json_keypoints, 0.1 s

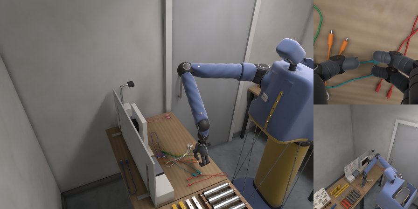R 613 -22 71, 1 0 -100, -23 97 0, 22, tips 0 -23 158, 15 22 161, -15 22 160. Base. Camera 1190 1034 1389, -20 -80 -56, -97 26 -3
{"arm": {"points": [611.7, -22.3, 190.8, 617.9, -42.6, 70.9, 608.1, -1.9, 70.8], "thumb": [0.0, -22.7, 158.1], "index": [15.2, 21.6, 160.6], "middle": [-15.2, 21.7, 159.8]}, "base": [0.0, 0.0, 0.000]}

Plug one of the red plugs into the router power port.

{"arm": {"points": [640.2, -45.9, 191.5, 652.2, -64.4, 71.7, 633.5, -26.9, 71.4], "thumb": [0.0, -22.6, 158.2], "index": [15.2, 21.3, 160.4], "middle": [-15.2, 21.2, 159.9]}}
